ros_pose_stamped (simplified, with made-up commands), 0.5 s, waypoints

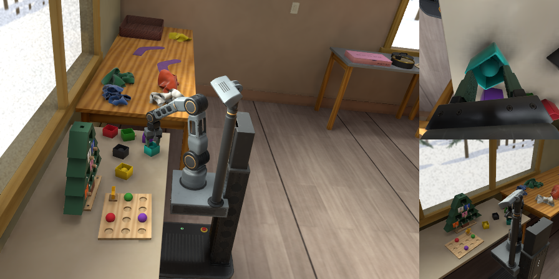R 315 -212 69, 0 -1 -100, 92 38 0, 52. Base. Camera 221 1678 1261, -11 -85 -51, -99 5 13
pose: {position: {x: 0.3145, y: -0.2116, z: 0.0690}, orientation: {x: 0.555, y: 0.832, z: -0.003, w: 0.002}}
gripper: {position: 0.0520}
base: {forward: 0.0000, left: 0.0000, turn_left: 0.000}

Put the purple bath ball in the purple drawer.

pose: {position: {x: 0.3151, y: -0.1343, z: 0.0996}, orientation: {x: 0.555, y: 0.832, z: -0.003, w: 0.003}}
gripper: {position: 0.0523}
base: {forward: 0.0001, left: 0.0000, turn_left: 0.000}
